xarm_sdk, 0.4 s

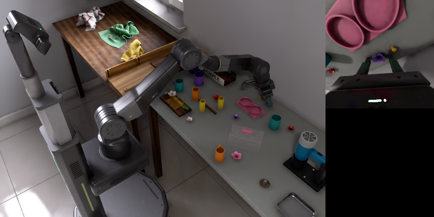R 805 -251 20, 31 -20 -93, 54 84 0, 54. Base. Camera -240 -916 1068, 39 62 -69, 82 -57 -5
arm.set_servo_cartesian([805.4, -250.8, 19.7, 180.0, 21.7, 147.0])
arm.set_gripper_position(421)
base.move(0.0, 0.0, 0.0)

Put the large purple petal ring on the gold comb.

arm.set_servo_cartesian([804.9, -250.6, 17.5, 180.0, 21.7, 147.0])
arm.set_gripper_position(289)
base.move(-0.2, -0.2, 0.0)
